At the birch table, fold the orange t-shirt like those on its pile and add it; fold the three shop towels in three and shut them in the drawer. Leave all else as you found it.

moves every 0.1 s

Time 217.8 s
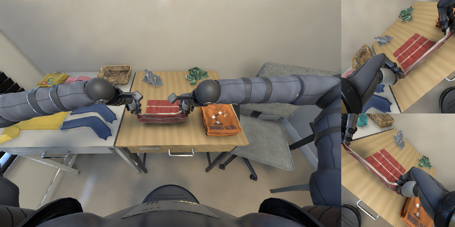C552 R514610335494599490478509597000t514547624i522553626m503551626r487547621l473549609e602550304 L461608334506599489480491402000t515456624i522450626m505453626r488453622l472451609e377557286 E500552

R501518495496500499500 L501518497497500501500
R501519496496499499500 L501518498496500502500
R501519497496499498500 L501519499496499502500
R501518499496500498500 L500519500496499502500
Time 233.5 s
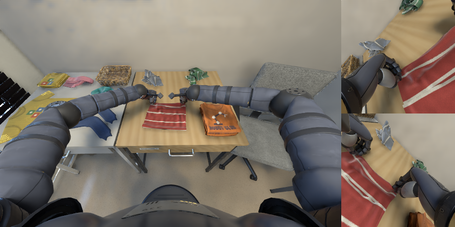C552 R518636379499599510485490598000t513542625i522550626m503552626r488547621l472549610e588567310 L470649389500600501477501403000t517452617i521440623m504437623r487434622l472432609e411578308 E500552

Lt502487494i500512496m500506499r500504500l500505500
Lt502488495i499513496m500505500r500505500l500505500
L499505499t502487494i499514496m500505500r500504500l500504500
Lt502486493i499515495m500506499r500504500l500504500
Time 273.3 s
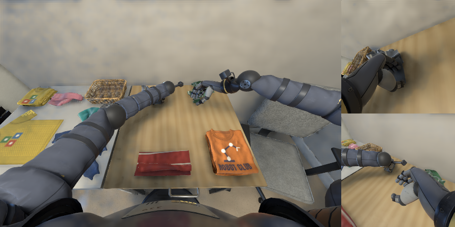C552 R530603352445582482468499595036t515521624i521573625m504572625r487573622l473575609e623557283 L481648396492600503554507416034t514478624i521429626m504429625r488429622l472426610e447585312 E500552

L498504502t501494499i500503499m500501499r500506500l500506500
L497504503t502486497i499506498m500503499r500505500l501506500
L497503503t502481495i499508498m500504499r500504500l501505500
L497502503t502484496m500506499
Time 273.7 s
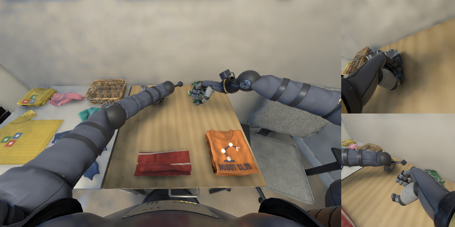C552 R529603352445582482468499595036t515521624i521573625m504572625r487573622l473575609e622557283 L480649396492600502554506416012t516464622i521439624m504435624r488437622l473436610e448584312 E500552

L498501503i500505499
L498501502t500496499i500504499m500503499r500503500l500502500
L498502502m500502500
Lt500496499m500502500r500502500l500502500
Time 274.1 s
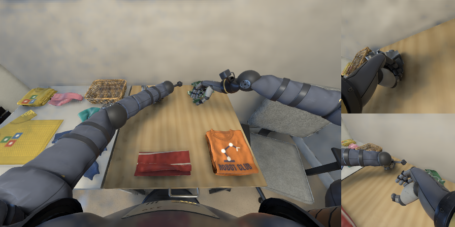C552 R529603352445582482468499595036t515521624i521573625m504572625r487573622l473575609e622557283 L479649397491600503554507416000t516457620i520443623m504440623r488441622l473439610e448584312 E500552

Lt501495499i500503499m500502500r500502500
Li500504499r500502500l500502500
L499502500r500502500
Lt500498500i500503500r500502500l500502500
Lt500500501i500502500
Lm500500501
Lt501493497i500505498m500502500r500501500l500502500
Lt501491497i500506499m500503500r500502500
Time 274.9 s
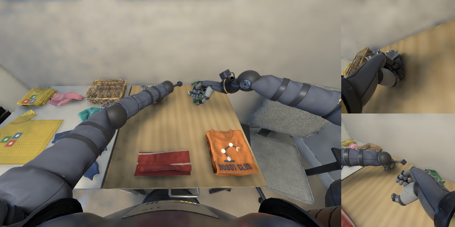C552 R530603352445582482468499595036t515521624i521573625m504572625r487573622l473575609e623557283 L479649398491600503554507416000t516457622i521444624m504442624r488445622l473443610e448584312 E500552

L499502500
L500501500t501492497i500506498
L500502500t501493498i500506498m500503500r500502500l500502500
hold
Lm500502499
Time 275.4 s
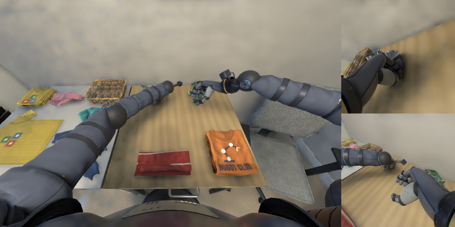C552 R530603352445582482468499595036t515521624i521573625m504572625r487573622l473575609e623557283 L479649398491600503554507416000t514454621i521446624m504446624r488448622l472446610e448584312 E500552

Lt502492497i499507498m500502499r500502500l500502499
Lm500502499
Ll500501500
Li499508497m500502499
hold
L500500500500500500500
L500498499
L499496499500500499500
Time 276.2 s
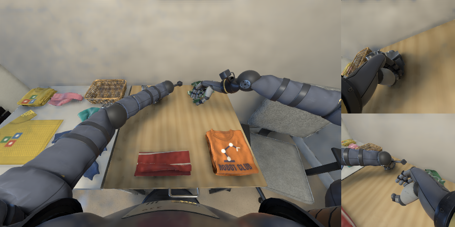C552 R529603352445582482468499595036t515521624i521573625m504572625r487573622l473575609e623557283 L479648397491600503554507416000t514453621i521446625m504447623r488450622l472448609e448584312 E500552

L500492499500501499500
L501487498500502499500t503492497
L500486498
L500488498500501499500l500501500
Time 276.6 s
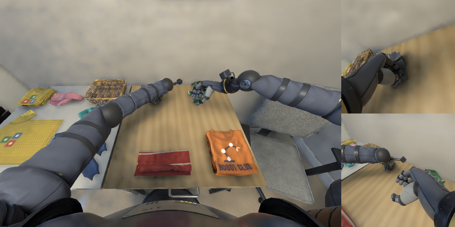C552 R529603352445582482468499595036t515521624i521573625m504572625r487573622l473575609e623557283 L479644397493600503552507415000t514453621i521446625m504447624r488450622l472448609e444583313 E500552

L501490499
L500494499500501500500t501504503i500503501m500502502r500503500l500503500
Lr500499500l500499500
L500499500t501505502i500502499m500499501
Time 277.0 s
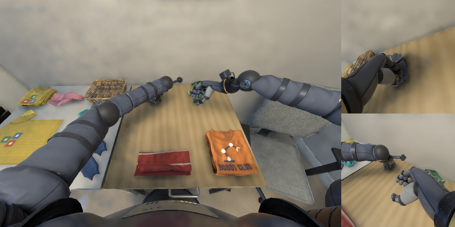C552 R530603352445582482468499595036t515521624i521573625m504572625r487573622l473575609e623557283 L480641396493600504551507414000t514456624i521446627m504448626r488451622l472449609e442582313 E500552

Lt502494498i500507497m500502499
L500500500t501496499i500504498
Lt502495499
L499500499t502496499i500498501m501500500r500499500l500499500
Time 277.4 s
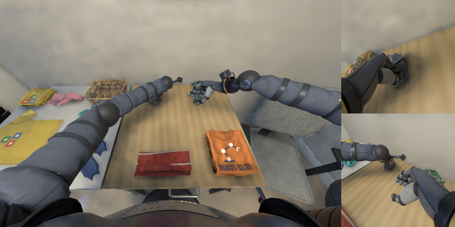C552 R530603352445582482468499595036t515521624i521573625m504572625r487573622l473575609e623557283 L480641396493600504551507414000t513458624i521450625m504449625r488449622l472447609e442582313 E500552

L498500497499501500500t502503500i500496500m500494500r500493500l499494500
L497499495t501512500i501487501m500492500r500489500l500489500
L496499494498502500500t501516500i501486500m500488500r500486500l500486500
L495499493498503499500t501512500i500486500m500489500r500491500
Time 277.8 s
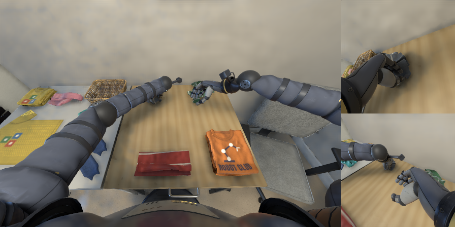C552 R530603352445582482468499595036t515521624i521573625m504572625r487573622l473575609e623557283 L478641394493600502549505413012t515468624i522441626m504441625r488438622l472437609e439583313 E500552

L496499494497503499500i499493499r500494500l501494500
L496501495497502500500i499497499r500498500
L498505496498502499500
L499507497498502499500
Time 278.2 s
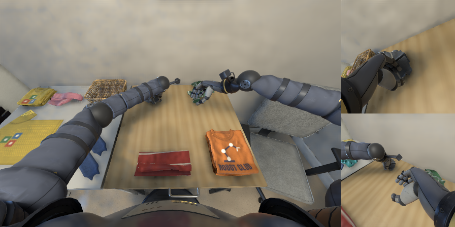C552 R530603352445582482468499595036t515521624i521573625m504572625r487573622l473575609e623557283 L477641392495600499546501411025t515473624i521433625m504433625r488433622l473431609e435584312 E500552

L499506499
L500503500
hold
L500500500
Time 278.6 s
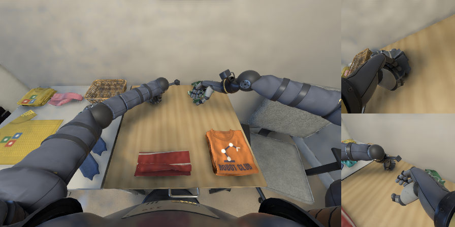C552 R529603352445582482468499595036t515521624i521573625m504572625r487573622l473575609e622557283 L477643392495600498545500411025t515474624i521433625m504433625r488433622l473431609e435584312 E500552

hold
hold
L500503500
L500506499
L500507499
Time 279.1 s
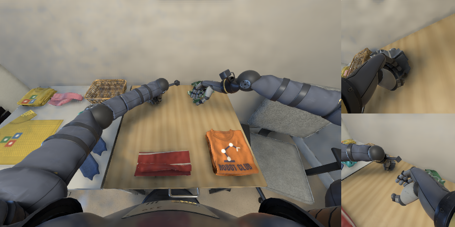C552 R530603352445582482468499595036t515521624i521573625m504572625r487573622l473575609e623557283 L477644392495600498545500411025t515474624i521433625m504433625r488433622l473431609e435585312 E500552

L500506500500501500500
L500506500
L500506500
L500504500
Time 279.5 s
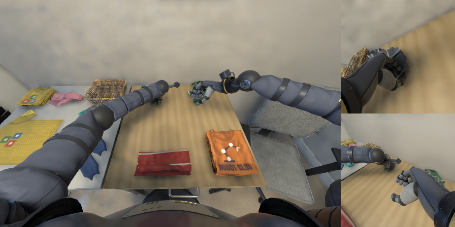C552 R530603352445582482468499595036t515521624i521573625m504572625r487573622l473575609e623557283 L477647392495600498545500410025t515474624i521433625m504433625r488433622l473431609e436586311 E500552

hold
hold
Lt500495500i500503500m500503500r500505500l500504500
Li500504500m500504500l500505500
Lt500495500i500504500m500504500r500506500l500505500
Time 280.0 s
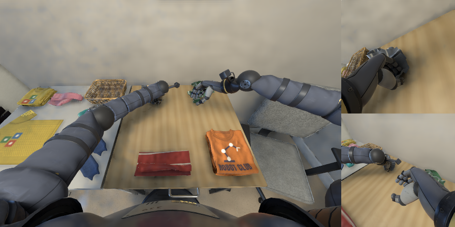C552 R530603352445582482468499595036t515521624i521573625m504572625r487573622l473575609e623557283 L477648392495600498545500410020t515470624i521435625m504436625r488436622l473434610e436586311 E500552

Lt500496500i500504500m500504500r500506500l500506500
Lt499496500i500504500m500504500r500506500l500506500
Lt499496500i500505500m500504500r500506500l500506500
Lt500496500i500505500m500504500r500506500l500506500
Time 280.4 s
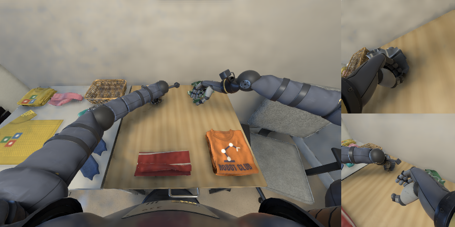C552 R530603352445582482468499595036t515521624i521573625m504572625r487573622l473575609e623557283 L477648392495600498545500410010t515465624i521440625m504440625r487444622l473441610e436586311 E500552

Lt500496500i500505500m500504500r500506500l500506500
Lt500495500i500505500m500504500r500506500l500506500
Lt500495500i500505500m500505500r500506500l500506500
Lt500495500i500505500m500505500
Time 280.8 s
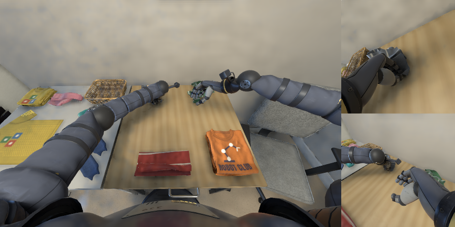C552 R530603352445582482468499595036t515521624i521573625m504572625r487573622l473575609e623557283 L477648392495600498545500410000t515460625i521446626m504446625r487451622l472449610e436586311 E500552

Lt500494500i500506499m500505500
Lt500493499i500507498m500505500
Lt500493499m500505500
Lt501489496i499508497m500503498
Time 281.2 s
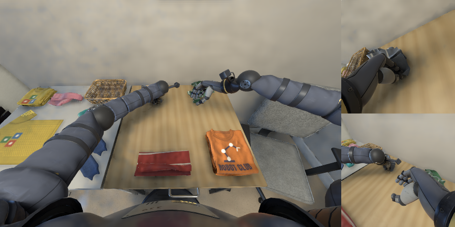C552 R530603352445582482468499595036t515521624i521573625m504572625r487573622l473575609e623557283 L477648392495600498545500410000t515460626i522448626m504450627r487453622l472451610e436586311 E500552

Lt502481493i498512496m501504497
Lt502475490i498515494m501506496
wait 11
L500498499
L500495499
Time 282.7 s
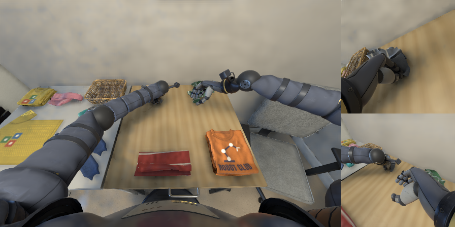C552 R530603352445582482468499595036t515521624i521573625m504572625r487573622l473575609e623557283 L477647391495600498544500410000t515458625i522448626m504450625r487453622l472451610e436586311 E500552

L499491499501501499500
L499489499502501500500
L500489499502501500500
L501489499
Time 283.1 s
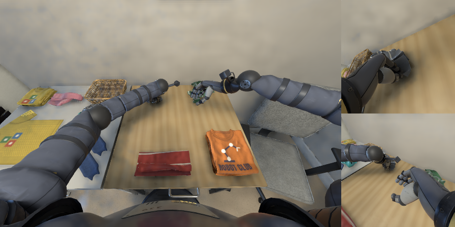C552 R530603352445582482468499595036t515521624i521573625m504572625r487573622l473575609e623557283 L477643391496600500543502410000t515457625i522448626m504450625r487453622l472451610e433585311 E500552

L500489499501501500500
L500489499501501500500
L499491500
L500494500501501500500
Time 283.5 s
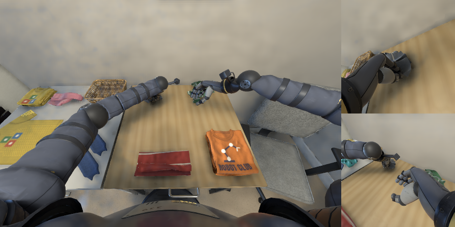C552 R530603352445582482468499595036t515521624i521573625m504572625r487573622l473575609e623557283 L477638391496600501542503409000t515457625i522448626m504450625r487453622l472451610e431584312 E500552

L500497500
L500499500500500500500
hold
hold
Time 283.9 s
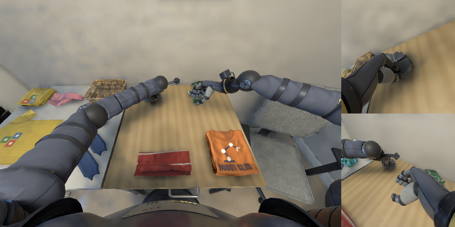C552 R530603352445582482468499595036t515521624i521573625m504572625r487573622l473575609e623557283 L477638391496600502542504409000t515457625i522448626m504450625r487453622l472451610e430584312 E500552

L500499500
R499499500500500501500 L499493499501502500500e494495501
R499499500499500503500 L498486499502504500500e488492501
R498499499498500504500 L496479499503505500500
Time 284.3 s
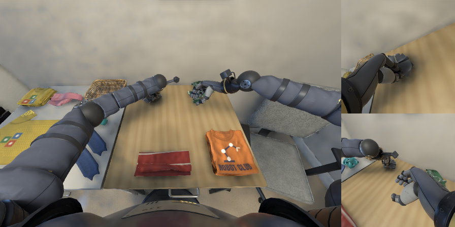C552 R529603352443580481468499595036t515521624i521573625m504572625r487573622l473575609e623557283 L476633391496600504538506408000t514457625i522448626m504450625r487453622l472451610e428582312 E500552

R498498499498500505500 L496474499504506500500
R498498499498500505500 L496471499505506500500
R498498499498500505500 L496471499504506501500
R497498499498500505500 L496471499503506501500
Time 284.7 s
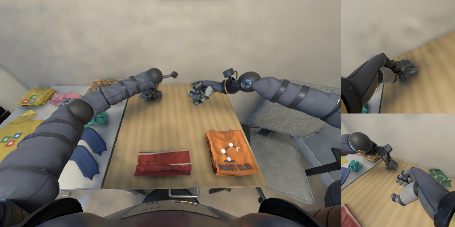C552 R528601351437575479468500595036t515521624i521573625m504572625r487573622l473575609e623559282 L475621391495599511529512405000t514457625i522448626m504450625r487453622l472451610e421578312 E500552

R497498499498500504500 L496471499504506500500e485487500
R497498500499500504500 L496471499504506500500e485487499
R497497500499500504500 L496471499503506500500e487487499
R498498499498500505500 L497471498502507499500
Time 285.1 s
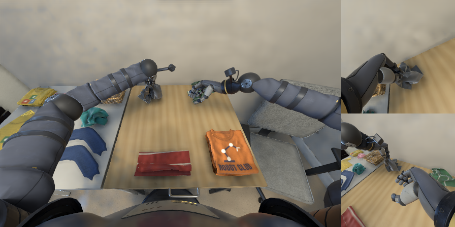C552 R526600351433570477468500595036t515521624i521573625m504572625r487573622l473575609e623560282 L473608391497598517520517404000t514457625i522449626m504450625r487453622l472451610e414572311 E500552

R498499499498500505500 L496471498502508498500
R498498500498500505500 L496471496501508498500
R497498500498500504500 L496471495501508498500
R498498500499500504500 L496471494502507498500
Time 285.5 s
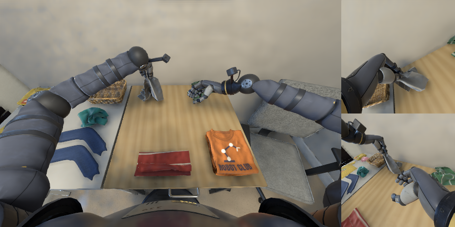C552 R525599351428565475468500595036t515521624i521573625m504572625r487573622l473575609e623563282 L472595389502598520509519402000t514457625i522449626m504450625r487453622l472451610e408568310 E500552

R498497499499499504500 L496472493502507499500
R498498499498500504500 L497471493501507499500e487485496
R498498500499500504500 L497471493501507498500
R498498500499500505500 L497472492501507498500
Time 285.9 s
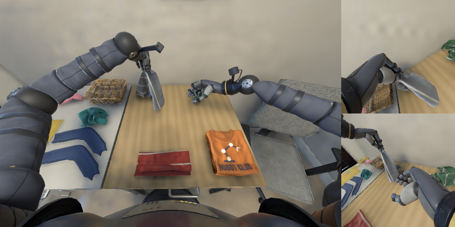C552 R524598351424559473467500594036t515521624i521573625m504572625r487573622l473575609e622565281 L470582386507597521499522402000t514457625i522449626m504450625r487453622l472451610e402562308 E500552

R497498500498500505500 L497472492501507498500
R497497500498499504500 L498471492501508498500
R498497499499499504500 L498472491501508498500
R498497499499500505500 L499472490501507498500
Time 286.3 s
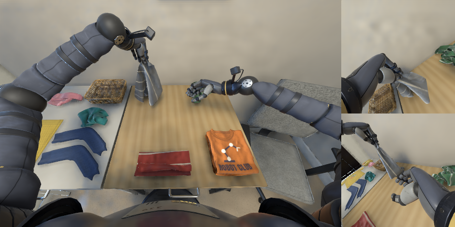C552 R523597351420553472466500594036t515521624i521573625m504572625r487573622l473575609e622567281 L470569382512597522488524404000t514457625i522449626m504450626r487453622l472451610e398558306 E500552

R498498499498500505500 L499472491500506499500
R497498500498499504500 L500472491499506499500
R497498500498499504500 L501472490499506499500
R497498499499500504500 L501473489499505499500
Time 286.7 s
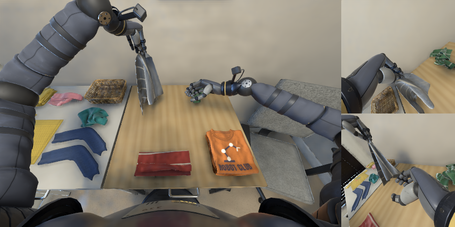C552 R522596350417547469466500594036t515521624i521573625m504572625r487573622l473575609e621570281 L470557377515597520479523405000t513457625i522449626m504450626r487453622l472451610e397553305 E500552

R498498499499500504500 L501473488499505499500e497485498
R498498499498500505500 L501473487498506499500
R497497499498500505500 L501474487498506499500
R497498500498499505500 L501475486499507499500
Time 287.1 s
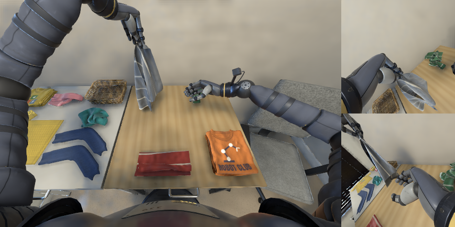C552 R520595350414540468465500594036t515521624i521573625m504572625r487573622l473575609e621573281 L470546372518597517471521407000t513457625i522450626m504450626r487453622l472451610e396548305 E500552

R496497500498499506500 L501476484499508499500
R495496499498500507500 L501479480498508499500
R494494498497500507500 L502484476498508500500
R493494498497500507500 L503487474498508501500
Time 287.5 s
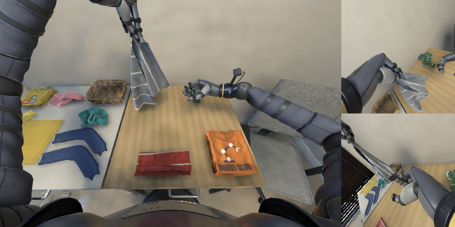C552 R518593350411530466465500594036t515521624i521573625m504572625r487573622l473575609e619577281 L471537362521597512460520410000t513457625i522450626m504449626r487453622l472451610e395545304 E500552

R493494499497500507500 L503489475498508501500
R494495499498500506500 L502493479498507500500
R496496499498500505500 L501497485499505500500
R498498499499500503500 L501499492
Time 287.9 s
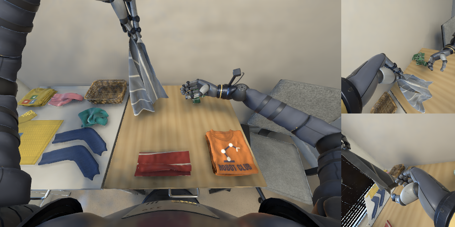C552 R516590349409521465465500594036t515521624i521573625m504572625r487573622l473575609e618580281 L472535354521597509452518414000t513457625i522450626m504449626r487453622l472451610e394543303 E500552

L501500497499501500500
R500500500
hold
hold
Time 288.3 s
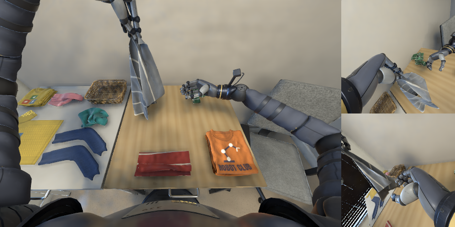C552 R516590349408521465465500594036t515521624i521573625m504572625r487573622l473575609e618581281 L472535353521597508452517414000t513457625i522450626m504449626r487453622l472451610e394543303 E500552

hold
hold
hold
hold
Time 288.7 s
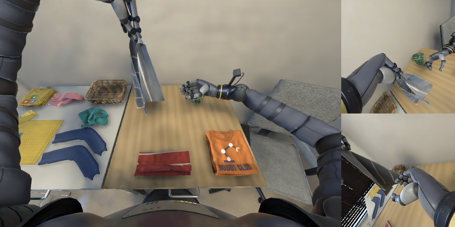C552 R516590349408521465465500594036t515521624i521573625m504572625r487573622l473575609e618581281 L472535353521597508452517414000t513457625i522450626m504449626r487453622l472451610e394543303 E500552

hold
hold
hold
hold
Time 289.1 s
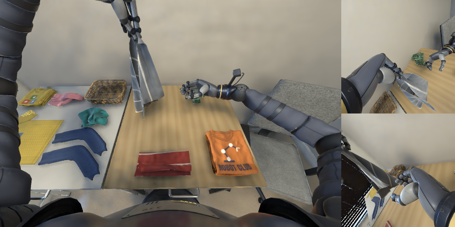C552 R516590349409521465465500594036t515521624i521573625m504572625r487573622l473575609e618581281 L472535353521597508452517414000t513457625i522450626m504449626r487453622l472451610e394543303 E500552

hold
hold
hold
hold
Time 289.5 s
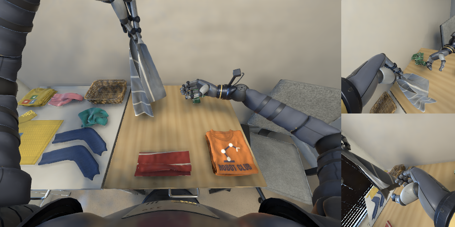C552 R516590349408521465465500594036t515521624i521573625m504572625r487573622l473575609e618581281 L472535353521597508452517414000t513457625i522450626m504449626r487453622l472451610e394543303 E500552

hold
hold
hold
hold
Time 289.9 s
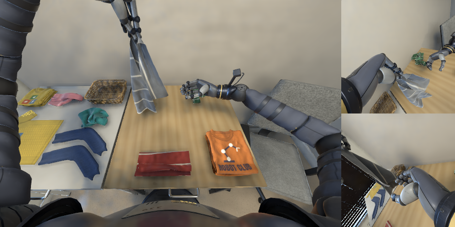C552 R516590349408521465465500594036t515521624i521573625m504572625r487573622l473575609e618581281 L472535353521597508452517414000t513457625i522450626m504449626r487453622l472451610e394543303 E500552

hold
hold
hold
hold
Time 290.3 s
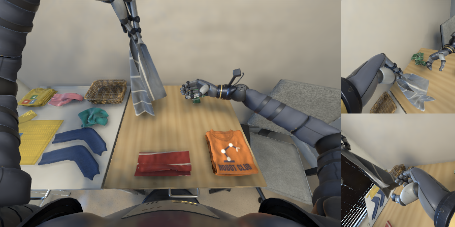C552 R516590349408521465465500594036t515521624i521573625m504572625r487573622l473575609e618581281 L472535353521597508452517414000t513457625i522450626m504449626r487453622l472451610e394543303 E500552

hold
hold
hold
hold
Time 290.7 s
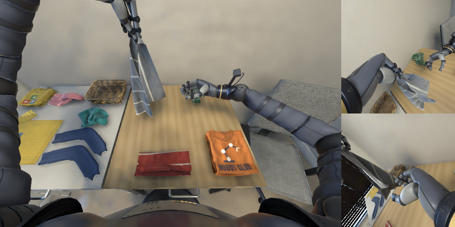C552 R516590349408521465465500594036t515521624i521573625m504572625r487573622l473575609e618581281 L472535353521597508452517414000t513457625i522450626m504449626r487453622l472451610e394543303 E500552

hold
hold
hold
hold
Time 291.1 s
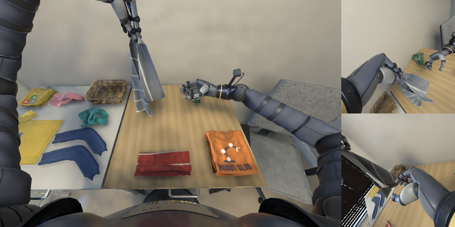C552 R516590349408521465465500594036t515521624i521573625m504572625r487573622l473575609e618581281 L472535353521597508452517414000t513457625i522450626m504449626r487453622l472451610e394543303 E500552

hold
hold
hold
hold
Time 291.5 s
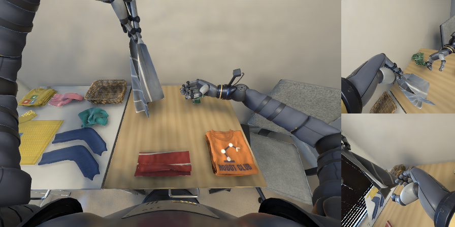C552 R516590349408521465465500594036t515521624i521573625m504572625r487573622l473575609e618581281 L472535353521597508452517414000t513457625i522450626m504449626r487453622l472451610e394543303 E500552

hold
hold
hold
hold
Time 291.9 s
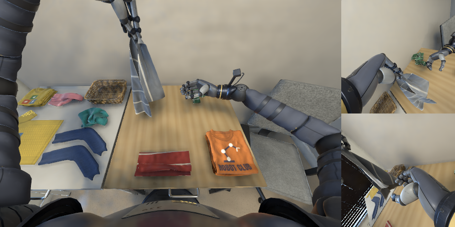C552 R516590349408521465465500594036t515521624i521573625m504572625r487573622l473575609e618581281 L472535353521597508452517414000t513457625i522450626m504449626r487453622l472451610e394543303 E500552

hold
hold
hold
hold
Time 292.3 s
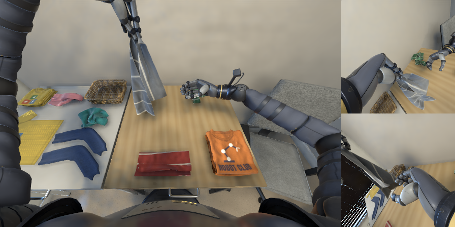C552 R516590349408521465465500594036t515521624i521573625m504572625r487573622l473575609e618581281 L472535353521597508452517414000t513457625i522450626m504449626r487453622l472451610e394543303 E500552

hold
hold
hold
hold
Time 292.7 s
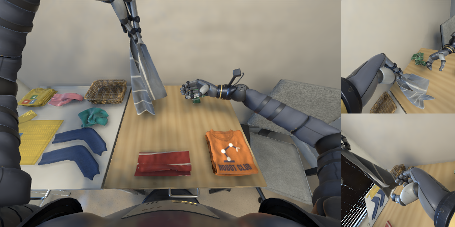C552 R516590349408521465465500594036t515521624i521573625m504572625r487573622l473575609e618581281 L472535353521597508452517414000t513457625i522450626m504449626r487453622l472451610e394543303 E500552

hold
hold
hold
hold
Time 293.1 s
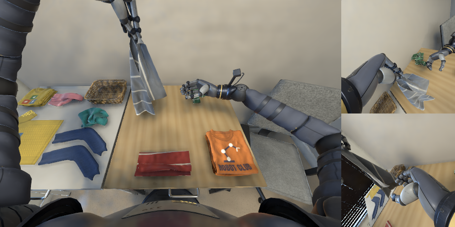C552 R516590349408521465465500594036t515521624i521573625m504572625r487573622l473575609e618581281 L472535353521597508452517414000t513457625i522450626m504449626r487453622l472451610e394543303 E500552

hold
hold
hold
hold
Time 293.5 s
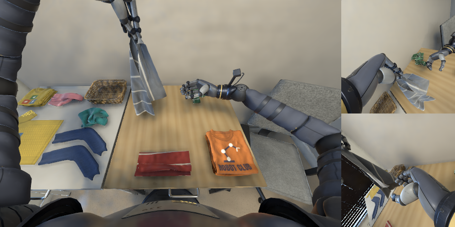C552 R516590349408521465465500594036t515521624i521573625m504572625r487573622l473575609e618581281 L472535353521597508452517414000t513457625i522450626m504449626r487453622l472451610e394543303 E500552

hold
hold
hold
hold
